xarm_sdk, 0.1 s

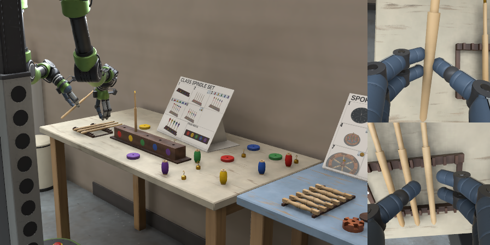R 469 154 80, 0 -1 -100, -8 -100 1, 18, tips 0 -18 145, 12 17 146, -12 17 146. L 452 357 112, 50 -12 -86, -14 -99 5, 7, tips 0 12 145, 12 -12 147, -12 -12 147. Base. Camera -1058 -1915 740, 69 68 -26, 70 -71 0
right.set_servo_cartesian([469.3, 154.1, 80.4, 179.7, -0.2, -4.4])
right.set_gripper_position(123)
right.move_thumb(0.0, -18.1, 145.1)
right.move_index(11.5, 17.3, 146.4)
right.move_middle(-11.5, 17.3, 146.5)
left.set_servo_cartesian([452.0, 356.9, 112.1, 176.4, -31.0, -6.2])
left.set_gripper_position(47)
left.move_thumb(0.0, 12.3, 145.4)
left.move_index(11.5, -11.8, 146.9)
left.move_middle(-11.5, -11.7, 146.9)
base.move(0.0, 0.0, 0.0)

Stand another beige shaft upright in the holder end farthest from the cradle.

right.set_servo_cartesian([465.3, 154.4, 75.4, 179.8, -0.3, -4.4])
right.set_gripper_position(124)
right.move_thumb(0.0, -18.7, 145.6)
right.move_index(11.5, 17.1, 146.3)
right.move_middle(-11.5, 17.1, 146.4)
left.set_servo_cartesian([452.3, 357.1, 111.9, 176.4, -31.0, -6.2])
left.set_gripper_position(0)
left.move_thumb(0.0, 3.8, 142.3)
left.move_index(11.5, -3.9, 144.0)
left.move_middle(-11.5, -3.9, 144.0)
base.move(0.0, 0.1, 0.0)
